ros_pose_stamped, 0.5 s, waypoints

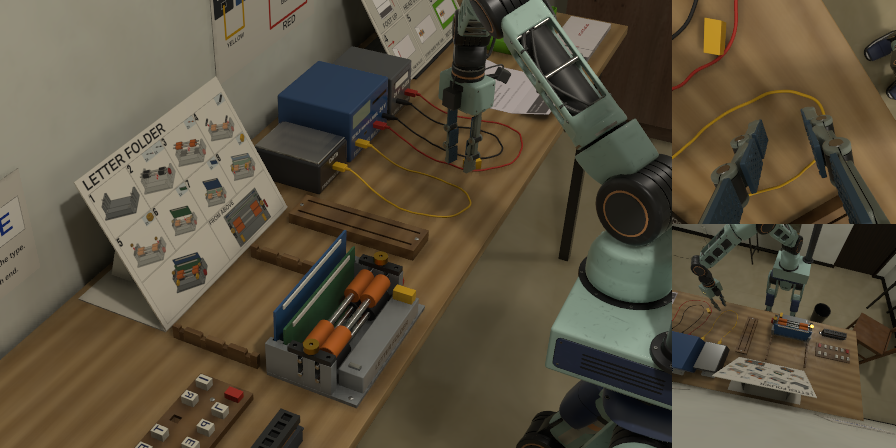R 447 -374 93, 0 1 -100, -93 37 0, 38. Base. Camera -127 1247 1150, 38 -72 -58, -88 -47 0
pose: {position: {x: 0.4467, y: -0.3735, z: 0.0930}, orientation: {x: -0.561, y: 0.828, z: 0.004, w: 0.002}}
gripper: {position: 0.0380}
base: {forward: 0.0000, left: 0.0000, turn_left: 0.000}

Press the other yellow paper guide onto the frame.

pose: {position: {x: 0.4633, y: -0.4836, z: 0.0768}, orientation: {x: -0.409, y: 0.913, z: -0.001, w: 0.004}}
base: {forward: 0.0000, left: 0.0001, turn_left: 0.000}
